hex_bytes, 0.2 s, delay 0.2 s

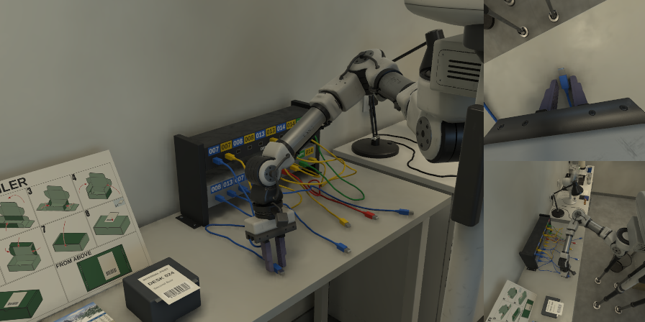R 55 679 1024, 11 98 -17, -85 0 -52, 24. Camera 1457, -1 38 93, 100 3 0

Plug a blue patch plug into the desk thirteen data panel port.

800800800800800800FFF
